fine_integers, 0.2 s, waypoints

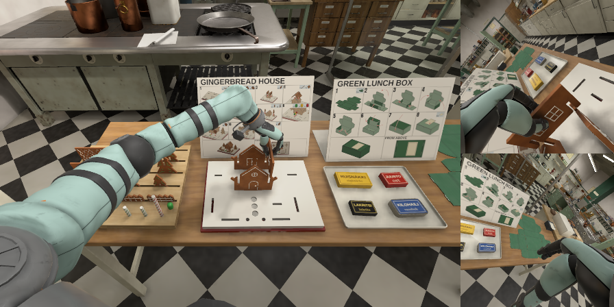R 395 -385 1277, -1 0 -100, 91 -42 -1, 81, tips 13 -10 103, 18 89 104, 3 90 105. L 571 100 1002, 0 -3 -100, -35 94 -2, 1, tips 13 -33 104, 17 -47 105, 3 -47 105. Base. Camera 87 30 1484, 65 27 -71, 37 -93 -1
39548,-38520,127657,-26460,-16817,78,8060,1265,-1035,10330,1783,8899,10428,340,8963,10528,57133,9960,100233,5609,-30844,380,144,1253,-3288,10443,1726,-4673,10540,301,-4711,10523,0,0,0

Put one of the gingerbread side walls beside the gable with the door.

39553,-38544,127650,-26416,-16866,124,8060,1258,-1031,10331,1785,8896,10429,337,8961,10529,57105,9976,99258,5698,-30815,376,0,1360,-4379,10050,1723,-3904,10240,333,-4407,10398,-60,29,2
